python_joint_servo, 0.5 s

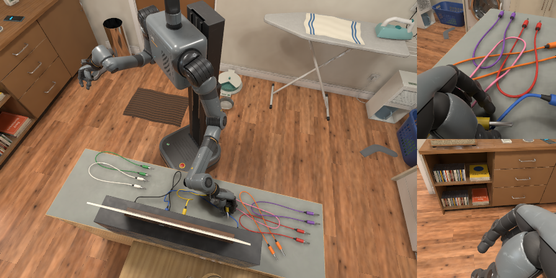R joints -6 21 -19 135 -14 -96 104, 483 -254 169, 46 30 -83, 32 -93 -16, 11, tips 17 27 124, 25 65 125, 6 44 75, -13 40 67. L joints -15 14 34 96 -21 -93 148, 196 686 19, 22 53 -82, 98 -15 16, 11, tips 16 -27 123, 25 -66 125, 6 -44 75, -13 -40 67. Torso joints 714. Base. Camera 456 823 1076, -32 -41 -85, -83 56 5
right.servo_j([-0.106, 0.364, -0.339, 2.348, -0.252, -1.675, 1.817])
right.gripper.move(0.011)
right.move_thumb(0.017, 0.027, 0.124)
right.move_index(0.025, 0.065, 0.125)
right.move_middle(0.006, 0.044, 0.075)
right.move_ring(-0.013, 0.040, 0.067)
left.servo_j([-0.268, 0.246, 0.597, 1.672, -0.371, -1.623, 2.578])
left.gripper.move(0.011)
left.move_thumb(0.016, -0.027, 0.123)
left.move_index(0.025, -0.066, 0.125)
left.move_middle(0.006, -0.044, 0.075)
left.move_ring(-0.013, -0.040, 0.067)
torso.move(0.714)
base.move(0.000, 0.000, 0.000)

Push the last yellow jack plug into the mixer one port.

right.move_thumb(0.017, 0.026, 0.124)
right.move_middle(0.006, 0.044, 0.074)
left.servo_j([-0.292, 0.212, 0.589, 1.716, -0.387, -1.631, 2.580])
left.move_thumb(0.017, -0.028, 0.124)
left.move_ring(-0.014, -0.041, 0.067)
